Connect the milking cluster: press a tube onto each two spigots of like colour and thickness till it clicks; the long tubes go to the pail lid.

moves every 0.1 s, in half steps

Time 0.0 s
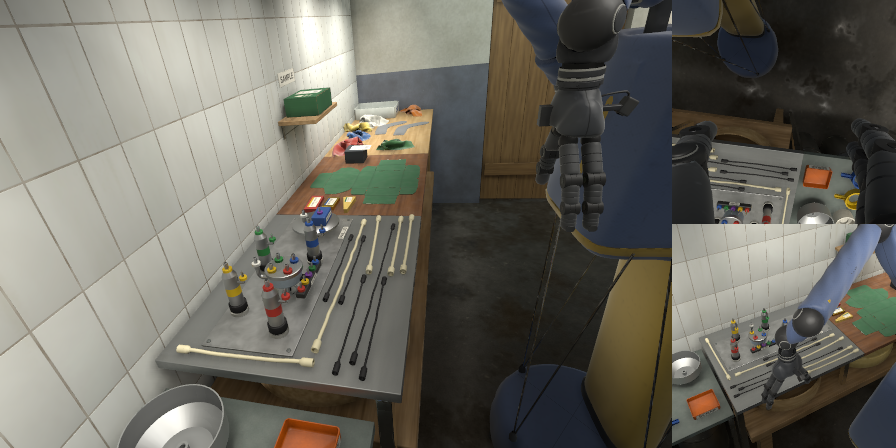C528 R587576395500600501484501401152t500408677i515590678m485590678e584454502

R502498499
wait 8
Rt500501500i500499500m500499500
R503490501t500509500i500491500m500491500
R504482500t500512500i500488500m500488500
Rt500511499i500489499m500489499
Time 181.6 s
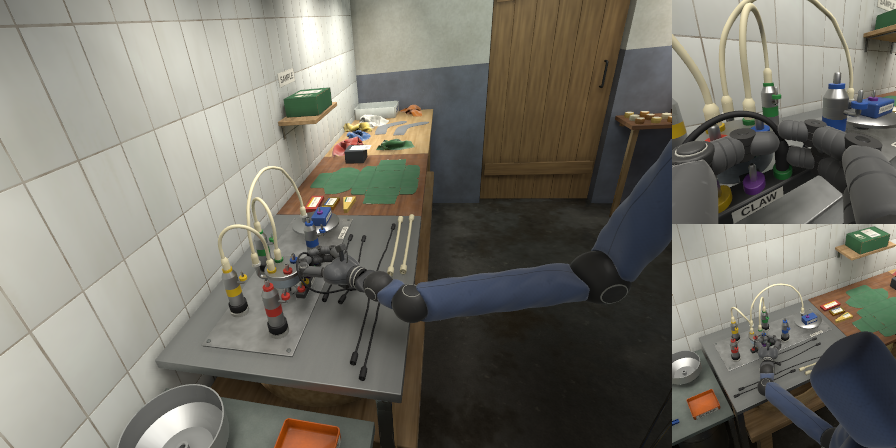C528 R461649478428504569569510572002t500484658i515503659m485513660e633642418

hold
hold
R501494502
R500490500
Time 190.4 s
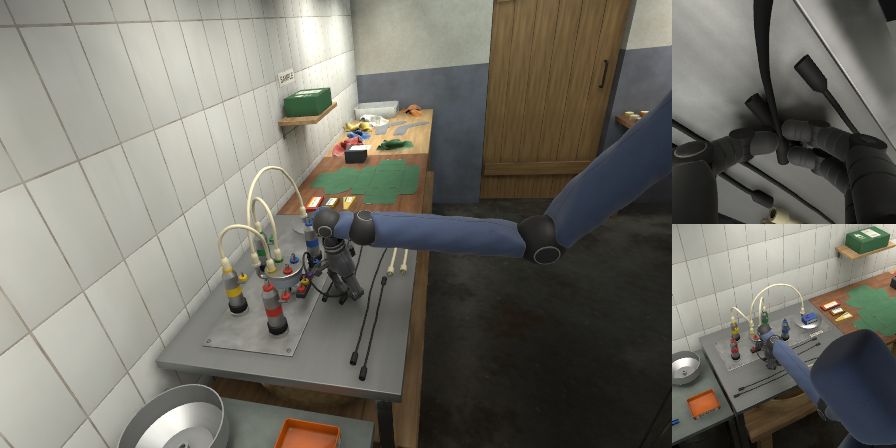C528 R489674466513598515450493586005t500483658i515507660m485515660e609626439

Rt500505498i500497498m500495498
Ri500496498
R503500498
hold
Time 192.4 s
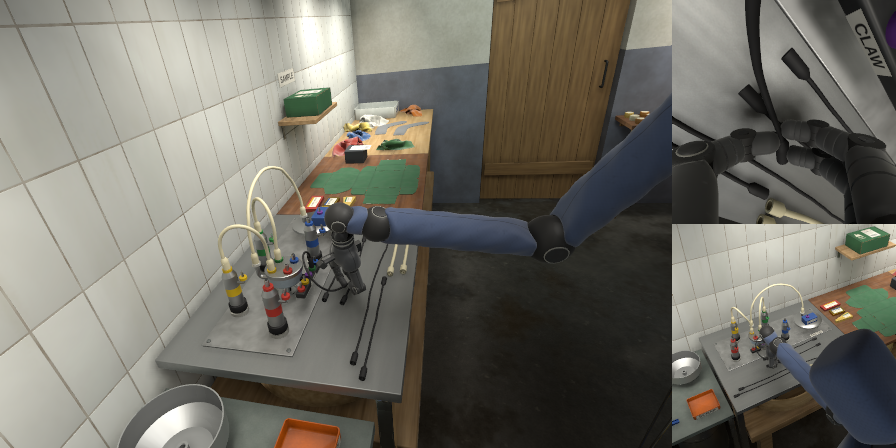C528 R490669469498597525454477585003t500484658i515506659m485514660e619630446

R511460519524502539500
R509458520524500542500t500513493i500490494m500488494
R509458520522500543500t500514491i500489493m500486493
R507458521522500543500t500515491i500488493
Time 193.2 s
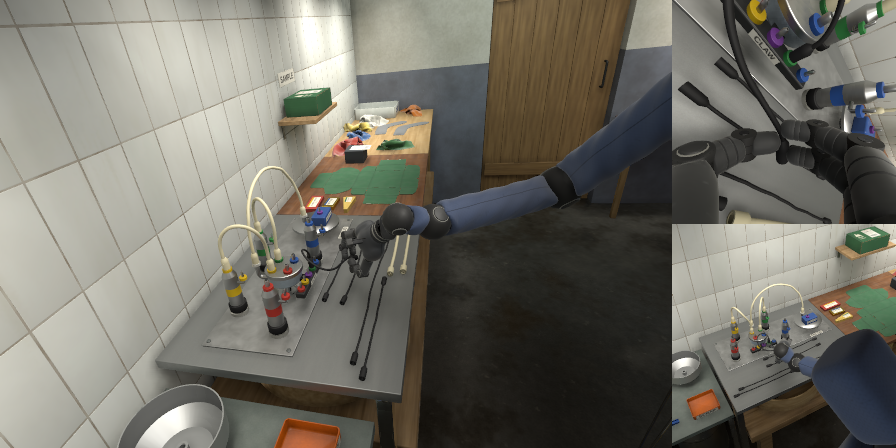C528 R491653478450571550480434573002t500485659i515505660m485514661e646615493

R500458528511492540500t500518489i500486491m500484491e528440578
R497454532509492541500m500483491e531450563
R495454532505490541500t500518488i500485491e539466544
R492452534502486540500e546474536
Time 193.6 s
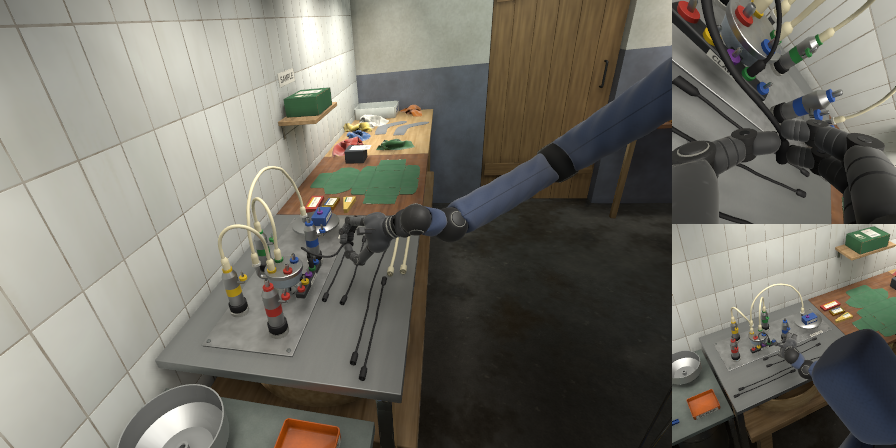C528 R490645485429550551497426568002t500485659i515505660m485514661e652604507

R489452536500484537500t500519487i500484490m500482490e547474533
R482452540496482534500e543470535
R475452542491478533500t500520486m500481489e538464538
R472452539486476529500e530456540
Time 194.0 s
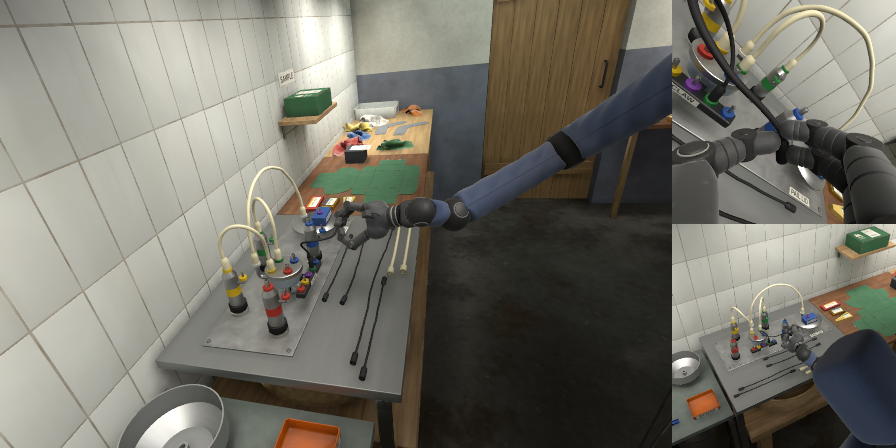C528 R486634493414530541508429570002t500485659i515505660m485513661e661597515

R468456537482474522500t500521486i500483489
R461460533479472516500
R460464530477472513500t500522485m500480489
R454468528475472509500
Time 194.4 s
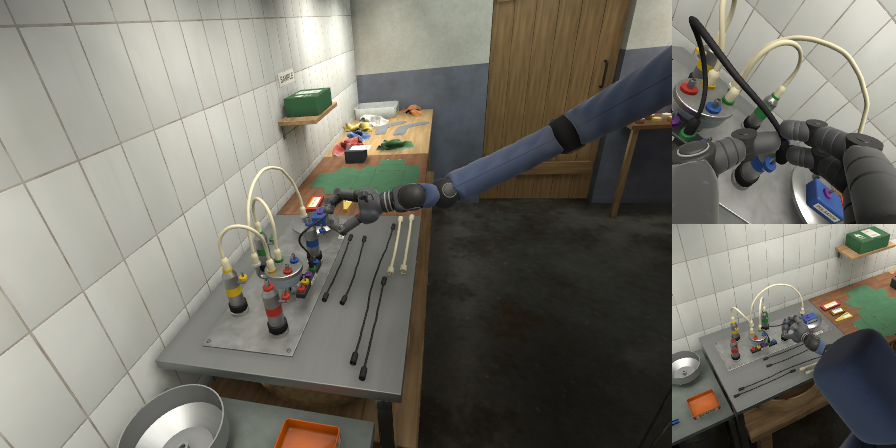C528 R476625501404520518503442581002t500485659i515504660m485513661e663588522

R451472528473472506500
R449476524473470501500e465466515
R449480520471472498500e456470511
R447482516471472494500
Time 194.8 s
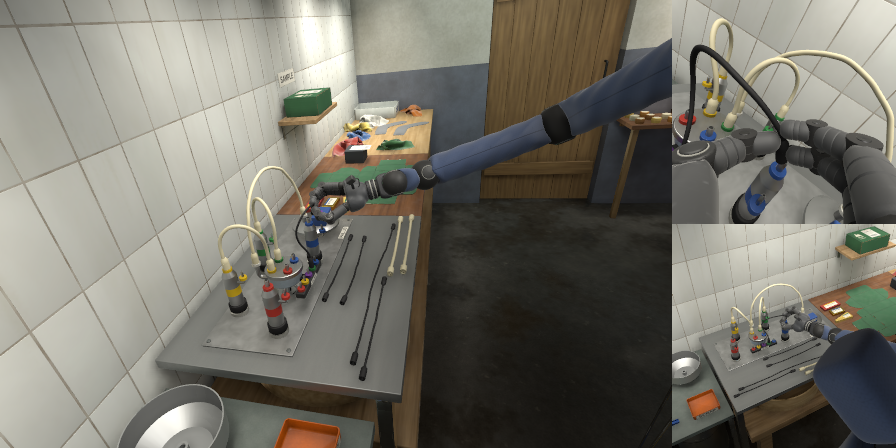C528 R465621505402518495487459590001t500485659i515504660m485513661e657581525

R447488512472472491500e435476498
R447488512473474490500e425476494
R448492509475476489500e418486485
R454496503477478488500e418494478
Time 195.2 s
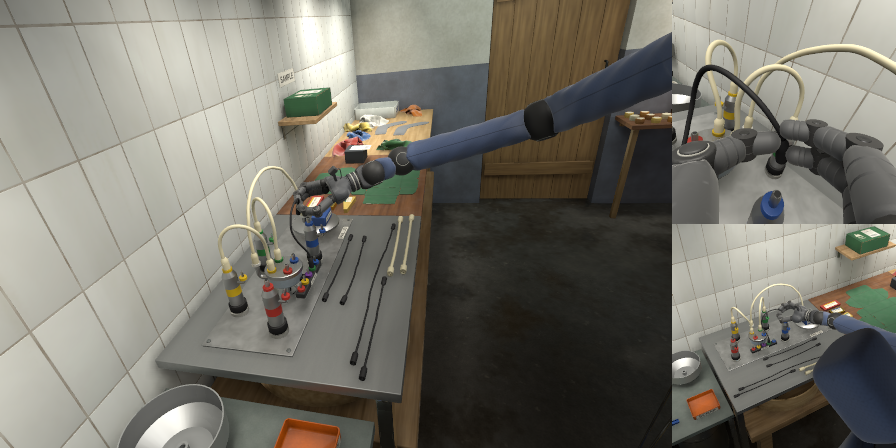C528 R453620507406522472468478592001t500485659i515504660m485513661e643577524

R458498499480480489500e416492474
R461500497483482487500
R464500497486484487500
R466500496489486488500
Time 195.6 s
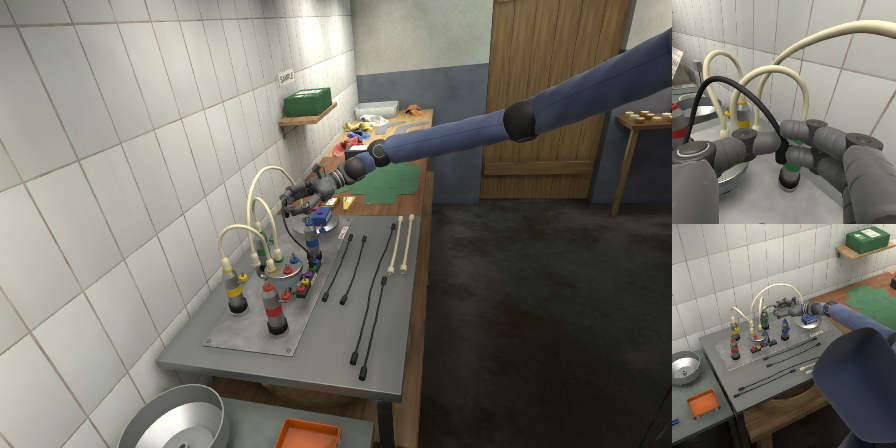C528 R444621507413524457454494589001t500485659i515504660m485513661e627575519

R469504494489488488500
R469504494491488489500t500521487i500484490m500482490
R473506493493488488500t500522484i500483488m500480488
R473506490493490488500i500482488
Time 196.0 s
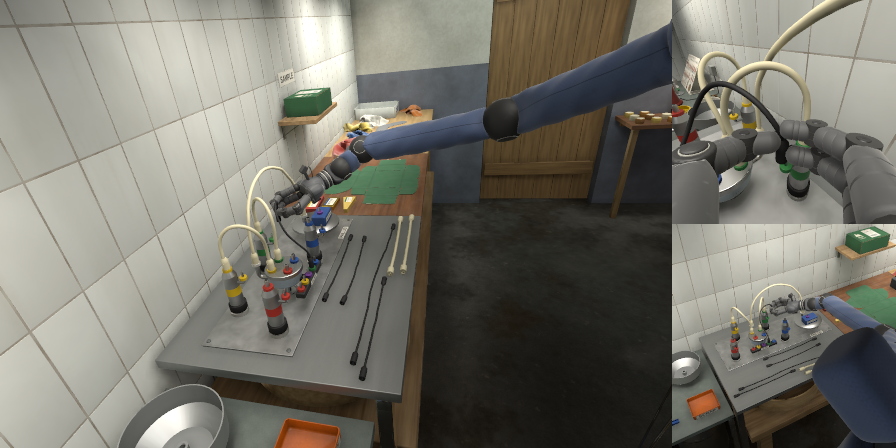C528 R437623505420527447446505584001t500485659i515504660m485513661e611570513

R475508489494492490500
R474512487495492491500
R478514485498492492500t500520487i500485490m500482490e400454442
R482512485499496494500t500519488i500486491m500483491
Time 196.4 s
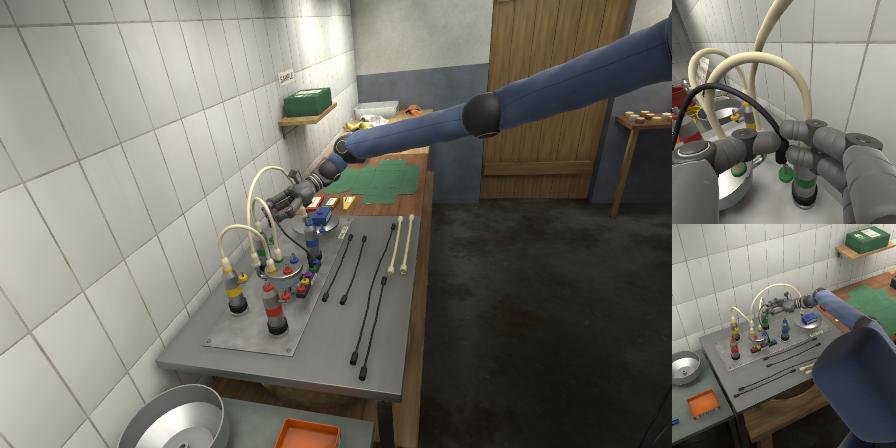C528 R431627503425530441441512580001t500485659i515504660m485513661e594563504

R491508489500498496500
Rt500517489i500487492m500485491
Rt500513492i500490494m500488493
Rt500512493i500491495m500489494
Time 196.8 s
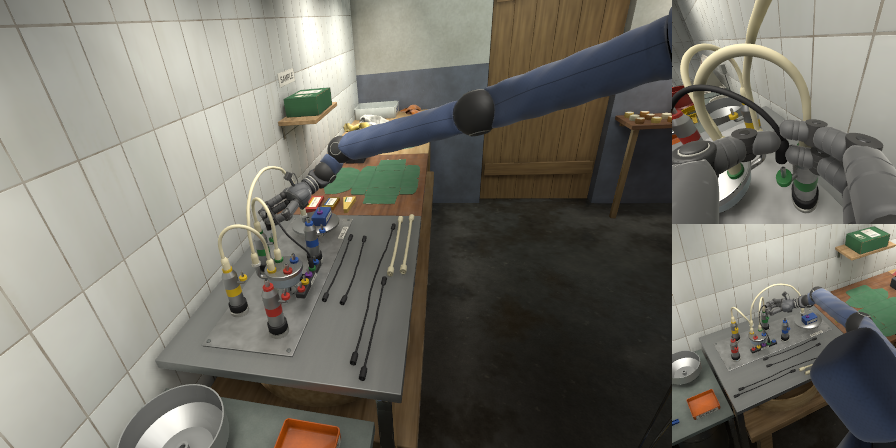C528 R429628503426531440441513579002t500485660i515504660m485513661e589560501

hold
R507498492503500501500
R507502492508498502500
R508504491511498503500
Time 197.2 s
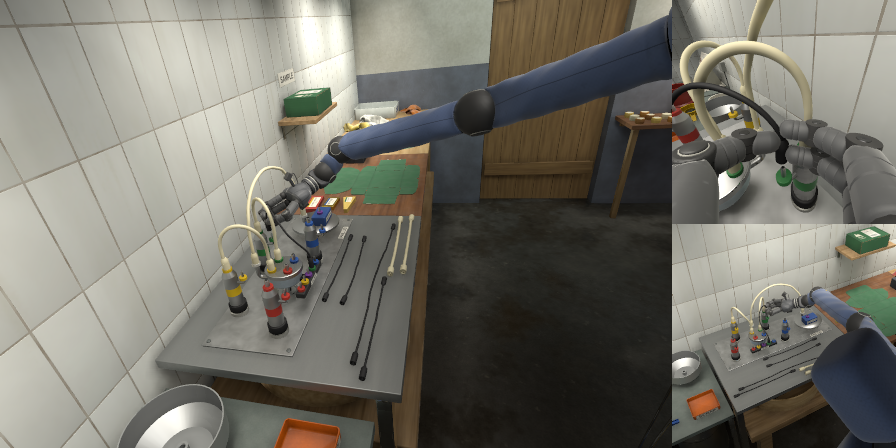C528 R429629502427532440440510579002t500484660i515504661m485513661e589560501

R508504491511496503500
R509506492509496504500
R508504493506498503500
R508506493
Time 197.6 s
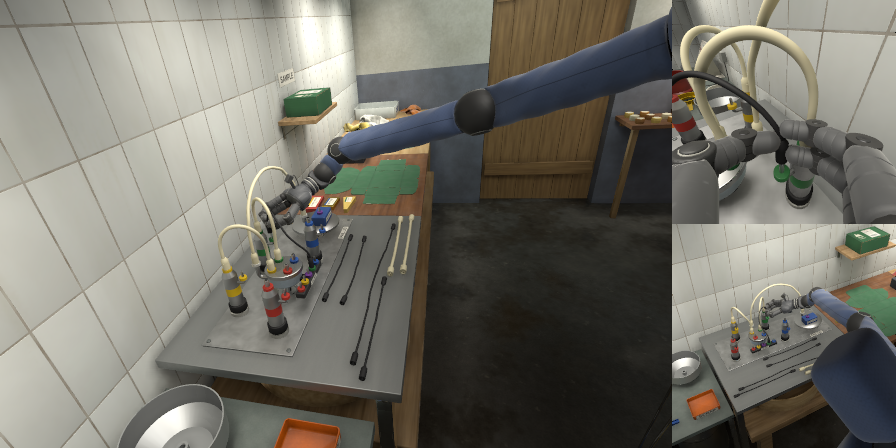C528 R429630502427534441438504578002t500484660i515504661m485513661e590560501

R506506494503500501500
R506506494
R508506493
R508506493t500513492i500490494m500488494
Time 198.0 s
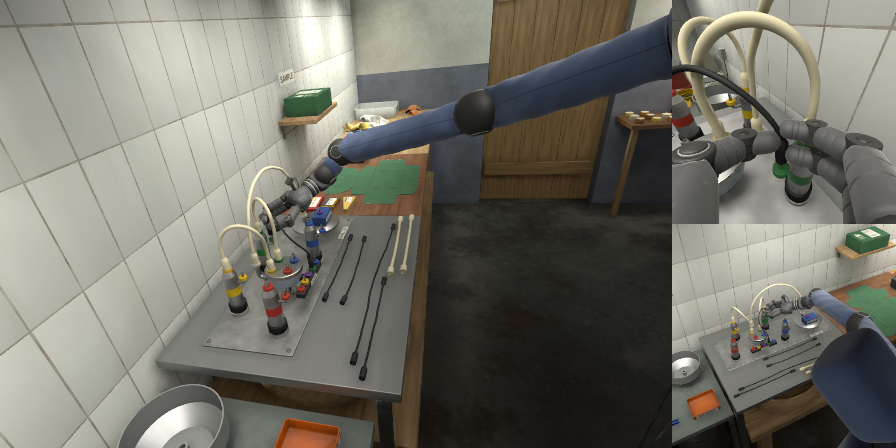C528 R429632502427535441438502578002t500484660i515504661m485513661e589561500

R506508494499500498500t500515491i500488493m500486493
R505510493500500496500t500517489i500487492m500485492
R504512491502500492500t500519487i500485490m500483490
R504514491502502492500t500522485i500483489m500481489
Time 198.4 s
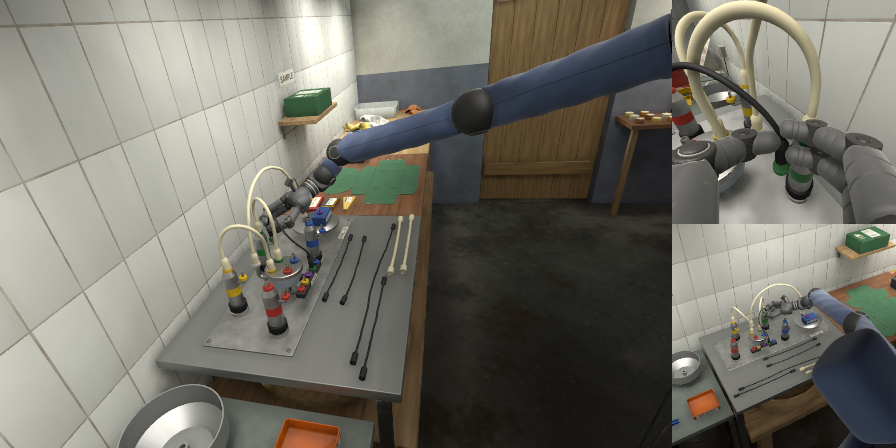C528 R429634502428537441438504578001t500485660i515504660m485513661e586559498

R504514491501502495500t500523484i500482488m500480488
R505516493
R505522493501500497500
R507526492
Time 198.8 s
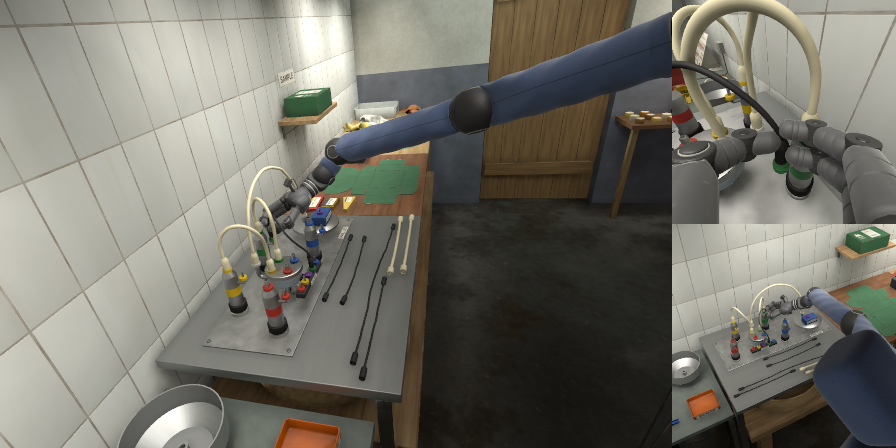C528 R429634502429539442438504578001t500485659i515504660m485513661e583558496

R507530492
R507534492
R503498498500500500500
hold
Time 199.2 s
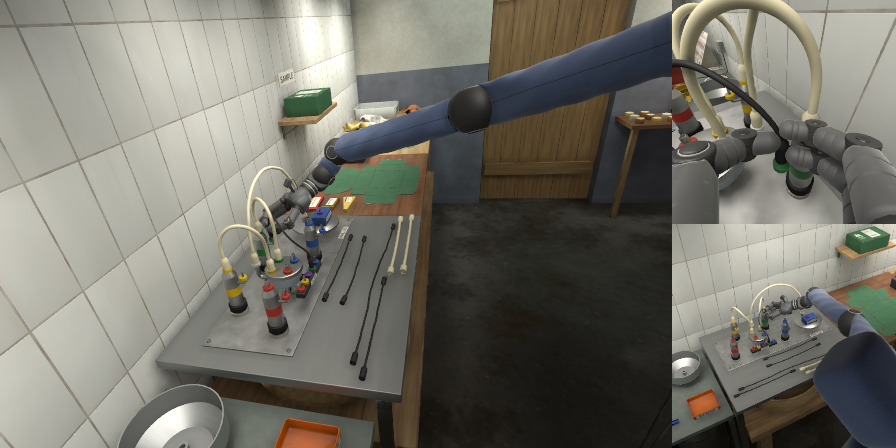C528 R429634502429540442438504578001t500485659i515504660m485513661e582557495

hold
hold
R503500494
hold
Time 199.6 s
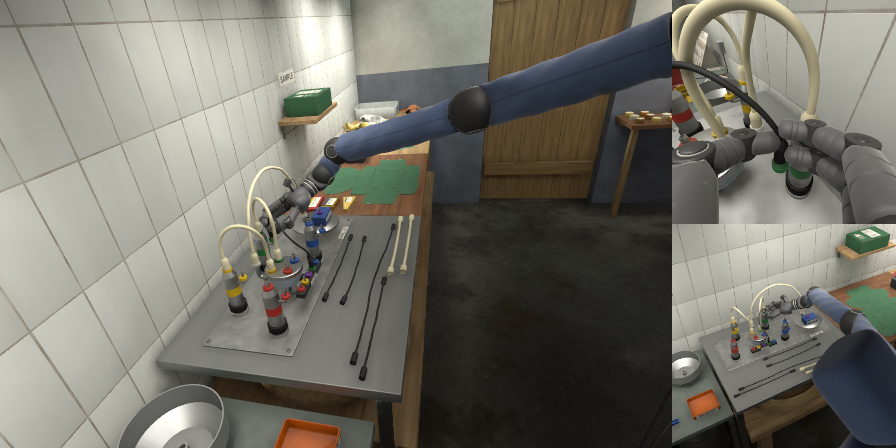C528 R429634503429539442438504578001t500484659i515503660m485512660e583558496

hold
R504494495
R504490495
R504488495
